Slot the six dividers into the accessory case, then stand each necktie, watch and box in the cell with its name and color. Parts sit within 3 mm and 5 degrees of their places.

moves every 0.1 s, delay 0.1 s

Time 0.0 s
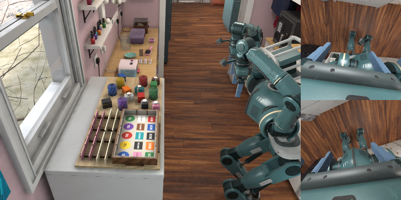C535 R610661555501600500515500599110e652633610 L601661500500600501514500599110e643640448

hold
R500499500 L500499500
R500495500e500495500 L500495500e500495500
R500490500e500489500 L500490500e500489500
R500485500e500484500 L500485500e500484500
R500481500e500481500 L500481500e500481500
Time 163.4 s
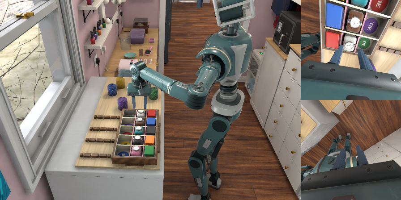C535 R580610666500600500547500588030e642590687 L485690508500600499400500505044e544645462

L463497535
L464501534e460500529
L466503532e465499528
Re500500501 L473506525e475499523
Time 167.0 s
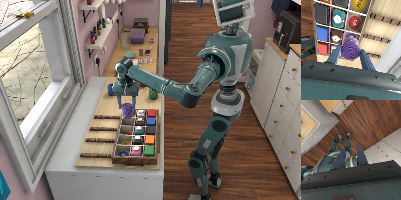C535 R580610666500600499547500588030e642590687 L473679489501600500400501505053e541645464

hold
hold
hold
L500514500499500501500
L499528500
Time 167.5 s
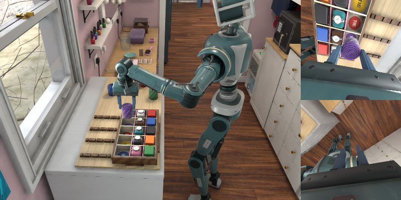C535 R580610666500600499547500588030e642590687 L473679489501600500400501505053e541645464

L500534499500500501500
L500533500
L500524500
L500514500
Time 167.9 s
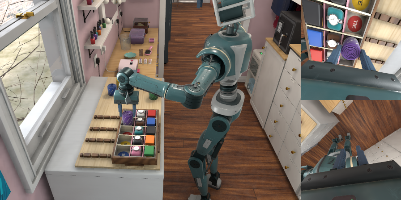C535 R579610666500600500547500588030e642590687 L473692489499600499400499505053e543645463

L500506500
L500502500500500500510
L500500500500500500504
L500499500
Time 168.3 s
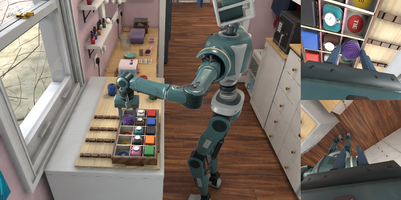C535 R580610667500600499547500588030e642590687 L473696489499600500400499505058e544645462

L500496500
L500491500
L501483503
L504478509
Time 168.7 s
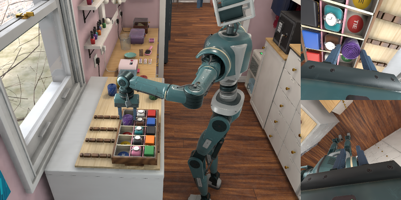C535 R580610667500600499547500588030e642590687 L473695489499600500400499505057e544645462

L512483525
L519491540500500500511
L522497547
L522499548500500499500
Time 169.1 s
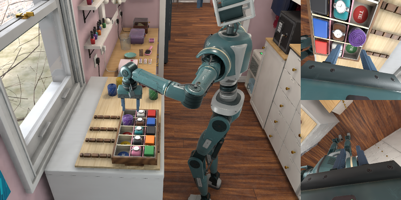C535 R580610666500600500547500588030e642590687 L477687499499600500400499505061e543645463

L522500548
L522501547
L523501548
L522500548
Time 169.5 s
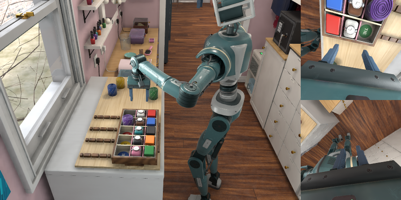C535 R579610667500600500547500588030e642590687 L487687520499600499400499505068e538645465

Re501500500 L522500548e475499516
L522501548
L522501547
L521505544
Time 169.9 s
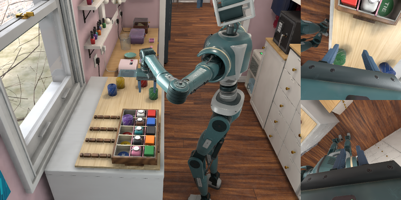C535 R580610667500600500547500588030e642590687 L497687541499600499400499505068e527645473

L516508534
L510510522
L505507511501500499500
hold
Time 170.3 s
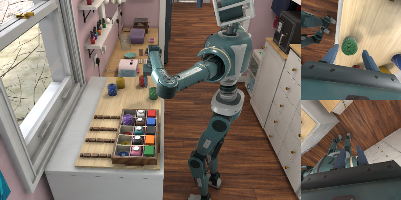C535 R579610667500600499547500588030e642590687 L504690555499600499400499505068e518646482

hold
hold
L499506500
L499512500
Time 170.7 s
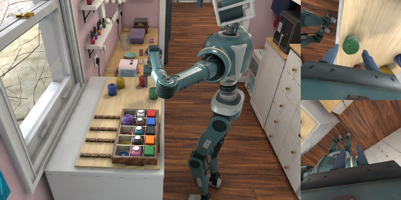C535 R580610667500600499547500588030e642590687 L505691556500600500400500505068e517646482

L500515500
L500514500
L500509499
L500504500
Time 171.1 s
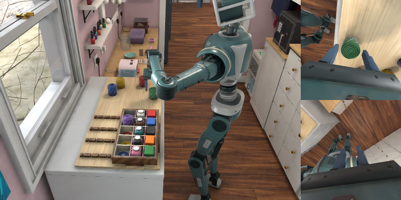C535 R580610667500600499547500588030e642590687 L504697556500600500400500505068e517647482

hold
L500500500
L500499500500500500482
hold
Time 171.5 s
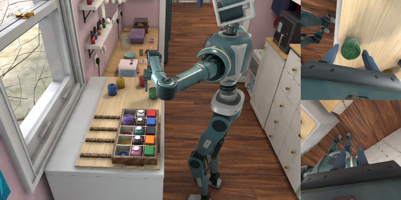C535 R580610667500600499547500588030e642590687 L504698556500600500400500505068e518648482

L500500500
hold
L500498500
L500488500
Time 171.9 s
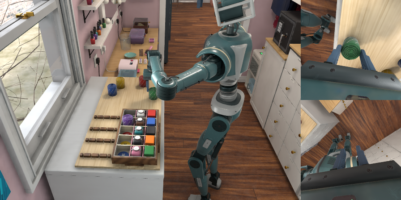C535 R580610667500600499547500588030e642590687 L504698556500600500400500505053e518648482

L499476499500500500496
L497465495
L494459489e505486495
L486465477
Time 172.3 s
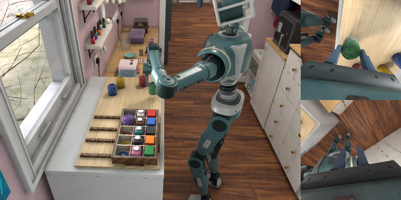C535 R580610667500600499547500588030e642590687 L504686555500600500400500505053e518645482

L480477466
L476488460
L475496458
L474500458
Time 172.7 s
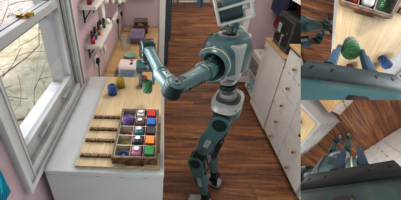C535 R580610666500600499547500588030e642590687 L495677540500600500400500505053e524643475

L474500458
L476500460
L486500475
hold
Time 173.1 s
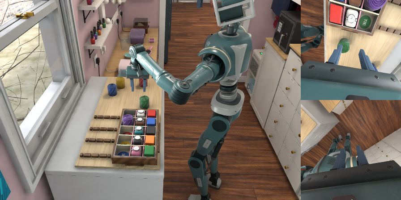C535 R580610666500600499547500588030e642590687 L484677523500600500400500505049e532644469

hold
L505494507500500500519
L510491514
L515500522
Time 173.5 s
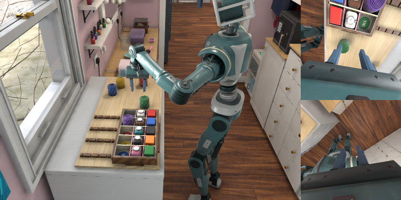C535 R580610667500600499547500588030e642590687 L485675524500600500400500505055e532644469

L517514526
L514528520
L508535511
L503530504
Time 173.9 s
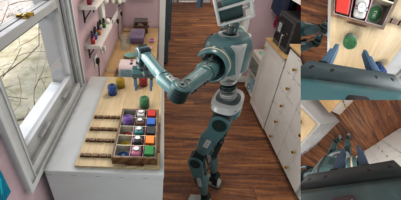C535 R580610667500600499547500588030e642590687 L491683533500600500400500505068e530644471

L500520501
L500510500
hold
hold
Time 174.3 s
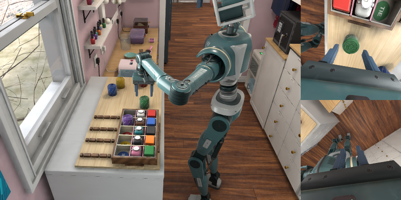C535 R580610667500600499547500588030e642590687 L492691534500600500400500505068e531646470

hold
L500507499
L500514499500500501500
L500516499
L500514499
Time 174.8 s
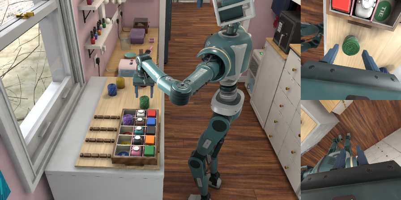C535 R580610667500600499547500588030e642590687 L492694533500600500400500505068e532646469

L500509500
L500504500
hold
hold
